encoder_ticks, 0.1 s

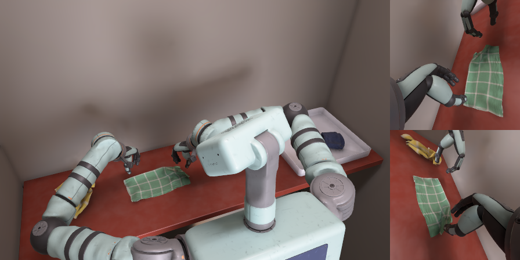R joints 102 42 -80 105 84 -72 81, 518 33 118, -1 0 -100, 84 54 -1, 29, tips 12 19 104, 17 60 105, 3 60 105. L joints 63 64 -37 103 100 -80 28, 563 206 119, 0 0 -100, -75 66 0, 34, tips 13 -16 104, 18 -63 105, 4 -63 105. Torso joints 190. Base. Camera -274 274 947, 73 -27 -63, -35 -94 -1
3203,2523,1133,3237,3000,1225,2969,29,12,19,104,17,60,105,3,60,105,2761,2781,1622,3220,3190,1143,2368,34,13,-16,104,18,-63,105,4,-63,105,190,0,0,2048

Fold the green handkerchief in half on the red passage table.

3169,2532,1121,3223,2969,1239,2970,23,13,26,103,17,56,104,3,59,104,2749,2732,1613,3198,3201,1154,2265,34,13,-16,104,18,-63,105,4,-63,105,190,0,0,2048
